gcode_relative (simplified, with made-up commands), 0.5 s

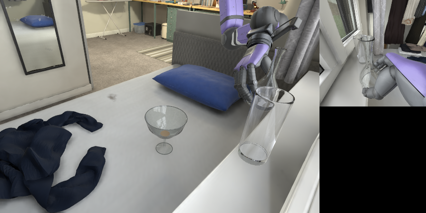R 463 425 456, 19 59 -79, 95 -30 0, 58, tips 15 10 123, 22 82 123, 4 84 123, -12 80 120, -27 78 107. Base. Camera 986 551 693, -62 -58 -53, -70 71 3

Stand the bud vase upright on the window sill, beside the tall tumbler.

G91 G1 X3.2 Y42.8 Z-27.4 A0.0 B-0.1 C2.5 S43.1
